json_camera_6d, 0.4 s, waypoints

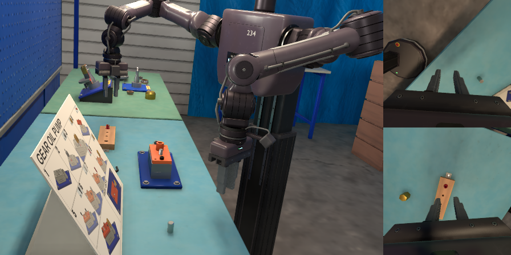R -309 -130 1419, -11 95 30, 85 -7 51, 29. L 83 142 904, -10 95 31, -65 17 -74, 29. Base. Camera 1343, 11 -95 -30
{"right": {"position": [-0.309, -0.130, 1.419], "rotation": [-0.508, -0.316, 0.802, 0.855, -0.067, 0.515], "gripper": 0.029}, "left": {"position": [0.083, 0.142, 0.904], "rotation": [0.755, 0.275, -0.596, -0.648, 0.174, -0.741], "gripper": 0.029}, "base": [0.000, 0.000, 0.000]}

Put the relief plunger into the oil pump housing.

{"right": {"position": [-0.309, -0.130, 1.420], "rotation": [-0.507, -0.315, 0.802, 0.855, -0.067, 0.515], "gripper": 0.029}, "left": {"position": [-0.038, 0.187, 0.857], "rotation": [0.734, 0.282, -0.618, -0.670, 0.154, -0.726], "gripper": 0.029}, "base": [0.000, 0.000, 0.000]}
